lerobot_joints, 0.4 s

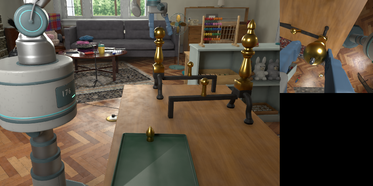R joints -33 23 103 1 53 -80, 470 295 293, 0 2 -100, -92 -39 -1, 71. Torso joints 247. Base. Camera 765 -894 439, -28 90 -34, 96 29 0
{"j1.pos": -33.4, "j2.pos": 23.3, "j3.pos": 102.6, "j4.pos": 1.0, "j5.pos": 53.3, "j6.pos": -80.2, "grip.pos": 79, "t1.pos": 247.2, "forward.pos": 0.0, "left.pos": 0.0, "turn_left.pos": 0.0}

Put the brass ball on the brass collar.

{"j1.pos": -32.6, "j2.pos": 22.5, "j3.pos": 103.6, "j4.pos": 1.1, "j5.pos": 53.0, "j6.pos": -81.1, "grip.pos": 79, "t1.pos": 247.2, "forward.pos": 0.0, "left.pos": 0.0, "turn_left.pos": 0.0}
